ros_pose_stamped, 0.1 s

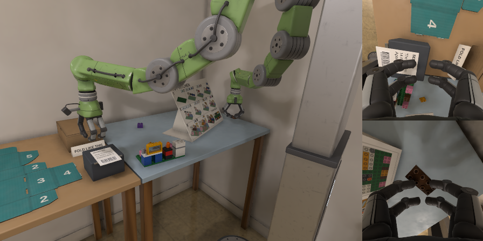R 406 -457 53, 0 -1 -100, -82 -58 1, 25, tips 19 -21 132, 18 21 132, -18 12 128, -18 -12 128. L 541 365 123, -1 0 -100, 100 -4 -1, 23, tips 19 19 130, 18 -20 130, -18 -19 131, -18 19 131. Base. Camera -188 696 467, 62 -71 -34, -74 -67 3
right_pose: {position: {x: 0.4061, y: -0.4566, z: 0.0527}, orientation: {x: 0.888, y: -0.460, z: 0.000, w: 0.004}}
right_gripper: {position: 0.0252}
right_thumb: {thumb_x: 0.0190, thumb_y: -0.0206, thumb_z: 0.1315}
right_index: {index_x: 0.0184, index_y: 0.0206, index_z: 0.1317}
right_middle: {middle_x: -0.0184, middle_y: 0.0123, middle_z: 0.1279}
right_ring: {ring_x: -0.0184, ring_y: -0.0124, ring_z: 0.1280}
left_pose: {position: {x: 0.5414, y: 0.3654, z: 0.1231}, orientation: {x: -0.720, y: -0.694, z: 0.004, w: 0.004}}
left_gripper: {position: 0.0230}
left_thumb: {thumb_x: 0.0185, thumb_y: 0.0193, thumb_z: 0.1304}
left_index: {index_x: 0.0184, index_y: -0.0197, index_z: 0.1302}
left_middle: {middle_x: -0.0184, middle_y: -0.0190, middle_z: 0.1305}
left_ring: {ring_x: -0.0184, ring_y: 0.0193, ring_z: 0.1307}
base: {forward: 0.0000, left: 0.0000, turn_left: 0.000}

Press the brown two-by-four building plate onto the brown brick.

right_pose: {position: {x: 0.4079, y: -0.4275, z: 0.0561}, orientation: {x: 0.846, y: -0.532, z: -0.001, w: 0.000}}
right_gripper: {position: 0.0104}
right_thumb: {thumb_x: 0.0189, thumb_y: -0.0154, thumb_z: 0.1292}
right_index: {index_x: 0.0184, index_y: 0.0120, index_z: 0.1278}
right_middle: {middle_x: -0.0184, middle_y: 0.0120, middle_z: 0.1278}
right_ring: {ring_x: -0.0184, ring_y: -0.0121, ring_z: 0.1278}
left_pose: {position: {x: 0.5414, y: 0.3654, z: 0.1231}, orientation: {x: -0.720, y: -0.694, z: 0.005, w: 0.004}}
left_gripper: {position: 0.0228}
left_thumb: {thumb_x: 0.0185, thumb_y: 0.0194, thumb_z: 0.1304}
left_index: {index_x: 0.0184, index_y: -0.0192, index_z: 0.1303}
left_middle: {middle_x: -0.0184, middle_y: -0.0188, middle_z: 0.1301}
left_ring: {ring_x: -0.0184, ring_y: 0.0193, ring_z: 0.1300}
